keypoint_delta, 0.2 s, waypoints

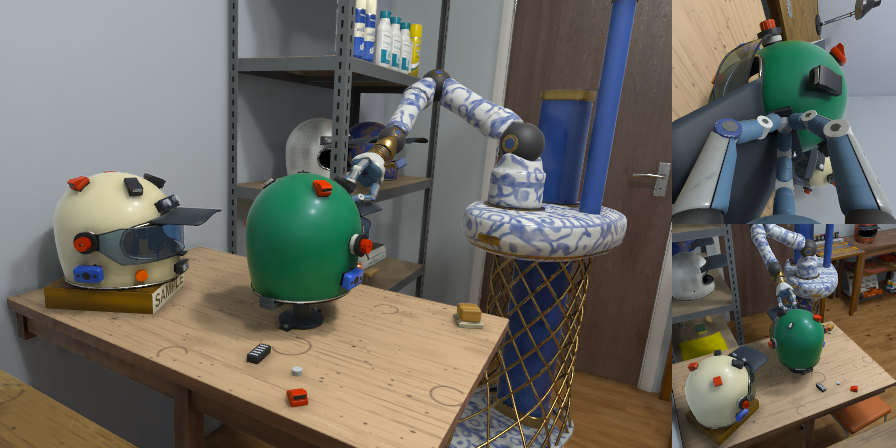R 37 159 1070, -45 48 -75, -78 -63 6, 10, tips 0 -12 144, 11 7 144, -12 7 144. Base. Camera 429, 1 21 98, 100 -5 0

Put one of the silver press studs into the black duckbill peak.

R497501496514510499489491500t500526483i467481472m533481472 B500500500
